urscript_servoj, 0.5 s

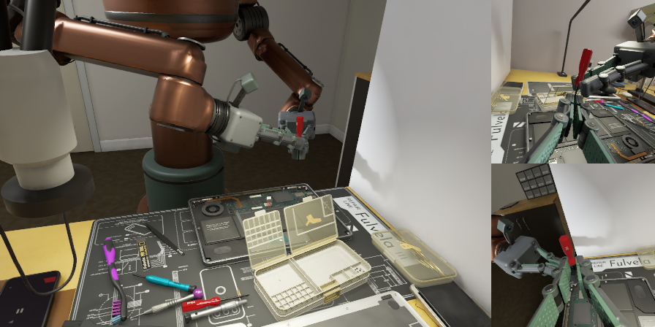R joints -15 33 -4 102 95 -46 -76, 446 -275 166, 60 70 -39, 76 -65 0, 13. L joints 20 -5 -32 49 119 -43 55, 456 -247 132, 26 -96 -5, -96 -26 -7, 1. Torso joints 632. Camera 570 -888 422, -31 84 -45, 93 36 3
servoj([-0.2619, 0.5709, -0.0727, 1.7802, 1.6581, -0.7955, -1.3235]) # right
rq_move(232) # right
servoj([0.3436, -0.0906, -0.5629, 0.8577, 2.0724, -0.7569, 0.9564]) # left
rq_move(253) # left
set_torso([0.632])

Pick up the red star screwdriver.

servoj([-0.2602, 0.5748, -0.0722, 1.7799, 1.6633, -0.8033, -1.3265]) # right
rq_move(211) # right
servoj([0.3442, -0.0904, -0.5641, 0.8589, 2.0712, -0.7516, 0.9597]) # left
rq_move(255) # left
